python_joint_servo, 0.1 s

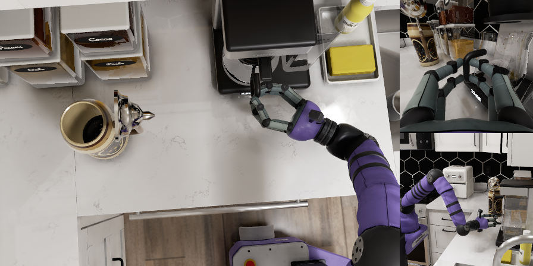R joints 109 46 -3 103 100 84 -59, 91 -596 117, 84 -54 -4, -54 -84 1, 8, tips 19 -12 147, 18 12 146, -18 12 146, -18 -12 146. Torso joints 533. Camera 243 -405 1062, -2 -13 -99, -100 8 1
arm.servo_j([1.899, 0.809, -0.060, 1.792, 1.743, 1.471, -1.037])
arm.gripper.move(0.008)
arm.move_thumb(0.019, -0.012, 0.147)
arm.move_index(0.018, 0.012, 0.146)
arm.move_middle(-0.018, 0.012, 0.146)
arm.move_ring(-0.018, -0.012, 0.146)
torso.move(0.533)

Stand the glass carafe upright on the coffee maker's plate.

arm.servo_j([1.899, 0.809, -0.060, 1.792, 1.743, 1.471, -1.034])
arm.gripper.move(0.009)
arm.move_index(0.018, 0.013, 0.146)
arm.move_middle(-0.018, 0.013, 0.146)
arm.move_ring(-0.018, -0.013, 0.146)
